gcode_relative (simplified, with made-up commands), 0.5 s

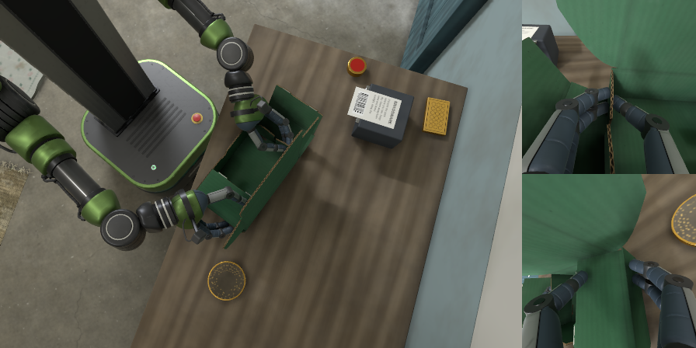R 602 -95 83, 60 45 -66, 3 -84 -54, 60, tips 0 -39 145, 12 36 147, -12 40 147. L 585 116 50, 90 0 -44, 1 -100 1, 0, tips 0 9 144, 12 -5 146, -12 -5 146. Base. Camera 710 -117 929, -14 15 -98, 78 63 -1

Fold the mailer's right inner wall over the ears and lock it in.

T1 G91 G1 X0.5 Y-0.5 Z-22.1 A-17.5 B-1.0 C0.6 S50.3
T1 M100 (thumb) 0.0 2.3 0.1
T1 M100 (index) 0.0 -1.3 0.1
T2 G91 G1 X-0.1 Y0.3 Z0.1
